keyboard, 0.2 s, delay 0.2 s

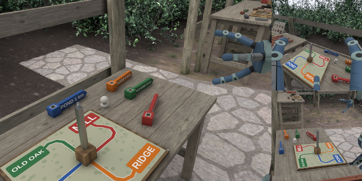R 239 227 550, -98 9 17, 19 38 90, 142, tips 0 -82 147, 71 41 147, -71 41 147. Base. Camera 1434, 0 52 85, 100 -1 0

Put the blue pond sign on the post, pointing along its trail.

> a2 f7 s1 i1 q1 l2 x18 thumb 0 11 0 index -9 -6 0 middle 9 -6 0
